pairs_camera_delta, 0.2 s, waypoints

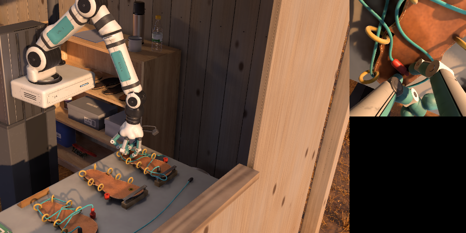R -196 157 1815, -16 91 39, -80 11 -58, 37, tips 0 25 108, 16 -5 147, 16 22 108, -16 22 108, -15 -5 147. Base. Camera 975, 7 -90 -43

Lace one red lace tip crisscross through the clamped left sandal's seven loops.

position x=+9 y=-3 z=+5 rotation rx=+0.9 ry=+0.5 rz=-2.2 grip=-1 thumb thumb_x=+0 thumb_y=-1 thumb_z=-1 index index_x=+0 index_y=+0 index_z=+0 middle middle_x=+0 middle_y=-1 middle_z=+0 ring ring_x=+0 ring_y=+0 ring_z=+0 little little_x=+0 little_y=+0 little_z=+0 | base forward=+0 left=+0 turn_left=+0.0
